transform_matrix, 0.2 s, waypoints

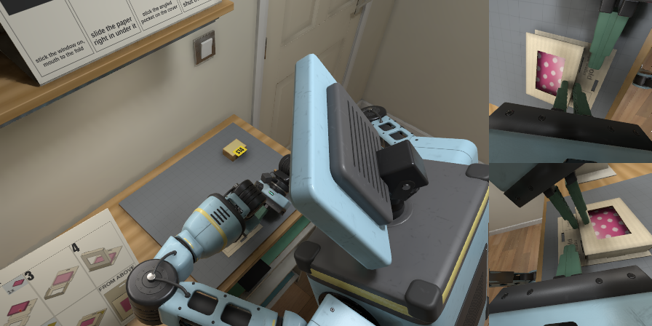R 409 -10 29, 9 86 -51, 100 -10 0, 0. L 441 43 49, 27 -4 -96, -96 12 -27, 12. Base. Camera 90 478 990, 38 -52 -76, -79 -61 3
right matrix: 0.049 0.995 0.087 0.409 0.509 -0.100 0.855 -0.010 0.860 0.003 -0.511 0.029; gripper: 0.000
left matrix: -0.125 -0.956 0.267 0.441 -0.992 0.117 -0.044 0.043 0.010 -0.271 -0.963 0.049; gripper: 0.012
base: 0.000 0.000 0.000

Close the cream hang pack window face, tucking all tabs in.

right matrix: 0.058 0.995 0.080 0.409 0.532 -0.099 0.841 -0.012 0.844 -0.006 -0.536 0.017
left matrix: -0.125 -0.951 0.282 0.442 -0.992 0.118 -0.045 0.044 0.010 -0.285 -0.958 0.045
